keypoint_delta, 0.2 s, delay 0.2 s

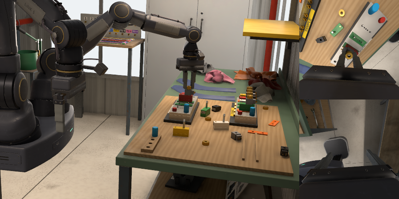R -192 358 1050, 0 100 0, -22 0 -98, 110. L 187 434 1791, 0 100 -1, -95 0 -30, 22. Base. Camera 562, 1 27 96, 100 -4 0

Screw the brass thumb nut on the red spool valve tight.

R500500500 L499501501512500536487500468 B500500500
